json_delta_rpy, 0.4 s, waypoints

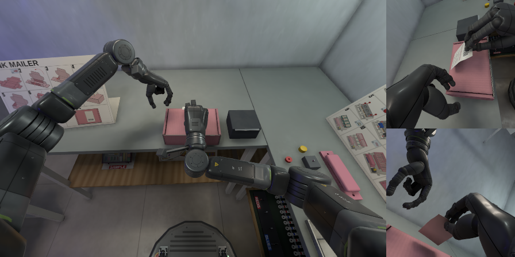R 517 7 950, 88 0 -47, 47 0 88, 0, tips 16 41 124, 23 53 125, 6 51 125, -10 43 56, -22 42 50. L 560 129 937, -22 3 -97, -49 86 14, 36, tips 15 -21 125, 24 -72 125, 6 -72 125, -10 -40 66, -21 -39 60. Base. Head 0 50. Camera 87 1 1384, 62 0 -79, 0 -100 0

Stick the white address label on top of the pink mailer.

{"right": {"position": {"x": -3.2, "y": 0.4, "z": -29.3}, "thumb": {"thumb_x": 1.5, "thumb_y": 13.3, "thumb_z": -5.3}, "index": {"index_x": -1.5, "index_y": -6.7, "index_z": -2.8}, "middle": {"middle_x": -0.8, "middle_y": -7.0, "middle_z": -3.8}, "ring": {"ring_x": -0.1, "ring_y": 0.2, "ring_z": -0.1}, "little": {"little_x": 0.4, "little_y": 0.0, "little_z": -0.1}}, "left": {"position": {"x": 5.1, "y": -31.1, "z": -4.3}, "grip": 0.38, "thumb": {"thumb_x": -0.1, "thumb_y": 0.3, "thumb_z": 0.0}, "index": {"index_x": 0.1, "index_y": -0.2, "index_z": 0.0}, "middle": {"middle_x": 0.0, "middle_y": -0.2, "middle_z": 0.1}, "ring": {"ring_x": 0.6, "ring_y": -0.1, "ring_z": 0.2}, "little": {"little_x": 0.5, "little_y": -0.6, "little_z": 0.1}}, "head": {"pan": -0.2, "tilt": -0.1}}
